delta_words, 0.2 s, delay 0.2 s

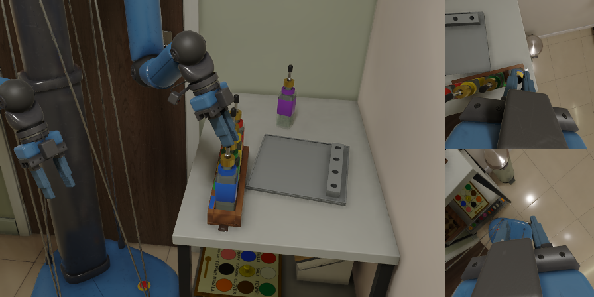R -361 677 875, 34 91 -26, -60 0 -80, 45. L 28 577 939, 42 87 -24, -49 0 -87, 14. Base. Camera 807, 1 54 84, 100 -2 0

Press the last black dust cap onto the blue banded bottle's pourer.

R left 1 L left 1 down 5 tipaway 0 open 14 B500500500
